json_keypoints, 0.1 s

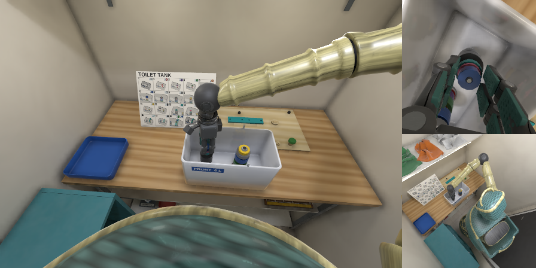R 517 101 174, 0 0 -100, 92 38 0, 38. Base. Camera 126 20 703, 63 17 -75, 26 -97 0
{"arm": {"points": [516.8, 101.6, 293.9, 490.6, 90.1, 173.9, 544.0, 112.3, 174.0]}, "base": [0.0, 0.0, 0.000]}

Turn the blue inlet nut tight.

{"arm": {"points": [516.7, 101.3, 293.9, 497.5, 78.9, 174.0, 535.5, 122.5, 173.7]}}
